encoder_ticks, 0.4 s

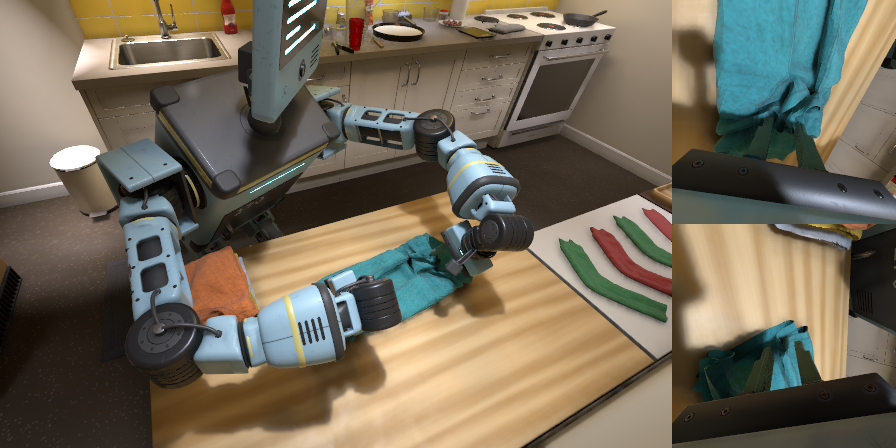R joints 121 28 -86 89 -55 100 -9, 444 -93 33, -61 19 -77, -74 22 64, 30. L joints 138 14 -111 58 122 -109 -67, 565 166 48, -48 15 -86, -83 26 50, 30. Torso joints 270. Base. Camera 710 -414 648, -47 57 -68, 75 66 4
3424,2370,1073,3061,1424,3182,1949,30,3614,2212,780,2703,3433,806,1288,30,270,0,0,2048

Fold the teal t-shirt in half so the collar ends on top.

3432,2369,1075,3055,1419,3189,1948,30,3616,2200,785,2679,3426,801,1280,30,270,0,0,2048
